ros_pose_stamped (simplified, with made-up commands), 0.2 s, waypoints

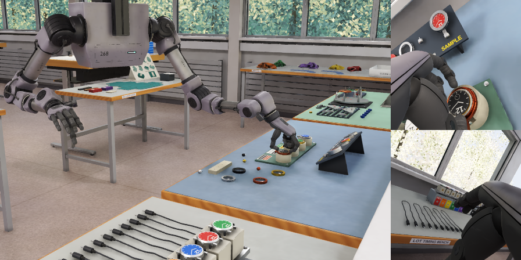R 363 -300 190, 61 13 -78, 79 -16 59, 96, tips 15 -12 123, 26 105 124, 5 106 125, -16 106 122, -40 102 103. L 559 489 45, 0 0 -100, -83 -56 0, 26, tips 15 -18 109, 23 -74 110, 5 -44 74, -11 -40 66, -27 -38 59. Base. Camera 1738 -786 563, -79 56 -24, 58 82 1
right_pose: {position: {x: 0.3634, y: -0.3002, z: 0.1900}, orientation: {x: 0.704, y: 0.629, z: 0.286, w: 0.163}}
right_gripper: {position: 0.0960}
right_thumb: {thumb_x: 0.0150, thumb_y: -0.0121, thumb_z: 0.1231}
right_index: {index_x: 0.0259, index_y: 0.1054, index_z: 0.1244}
right_middle: {middle_x: 0.0050, middle_y: 0.1063, middle_z: 0.1253}
right_ring: {ring_x: -0.0161, ring_y: 0.1062, ring_z: 0.1217}
right_little: {little_x: -0.0397, little_y: 0.1020, little_z: 0.1032}
left_pose: {position: {x: 0.5586, y: 0.4892, z: 0.0453}, orientation: {x: 0.883, y: -0.469, z: -0.002, w: 0.001}}
left_gripper: {position: 0.0265}
left_thumb: {thumb_x: 0.0150, thumb_y: -0.0176, thumb_z: 0.1090}
left_index: {index_x: 0.0234, index_y: -0.0743, index_z: 0.1098}
left_middle: {middle_x: 0.0050, middle_y: -0.0438, middle_z: 0.0742}
left_ring: {ring_x: -0.0113, ring_y: -0.0401, ring_z: 0.0658}
left_little: {little_x: -0.0271, little_y: -0.0378, little_z: 0.0592}
base: {forward: 0.0000, left: 0.0000, turn_left: 0.000}

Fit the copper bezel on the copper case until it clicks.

right_thumb: {thumb_x: 0.0150, thumb_y: -0.0120, thumb_z: 0.1231}
left_pose: {position: {x: 0.5586, y: 0.4892, z: 0.0473}, orientation: {x: 0.883, y: -0.469, z: -0.002, w: 0.001}}
left_gripper: {position: 0.0289}
left_thumb: {thumb_x: 0.0150, thumb_y: -0.0156, thumb_z: 0.1089}
left_index: {index_x: 0.0234, index_y: -0.0773, index_z: 0.1098}
left_middle: {middle_x: 0.0050, middle_y: -0.0438, middle_z: 0.0744}
left_ring: {ring_x: -0.0114, ring_y: -0.0405, ring_z: 0.0653}
left_little: {little_x: -0.0271, little_y: -0.0378, little_z: 0.0593}
base: {forward: 0.0001, left: 0.0001, turn_left: 0.000}
